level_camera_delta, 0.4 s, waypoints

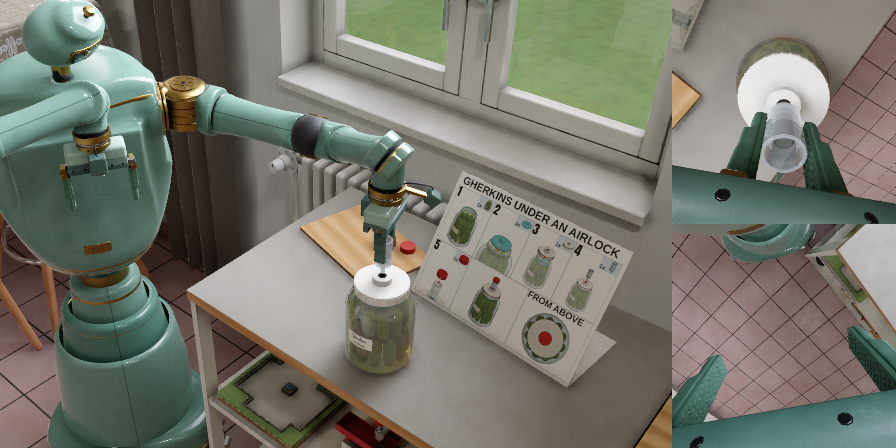R -456 854 1313, 0 100 0, 94 0 34, 110. L 96 909 1214, 0 100 0, -41 0 -91, 31. Base. Camera 1177, 0 57 82, 100 0 0

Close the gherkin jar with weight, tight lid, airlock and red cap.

R500500500 L499509500500500500469
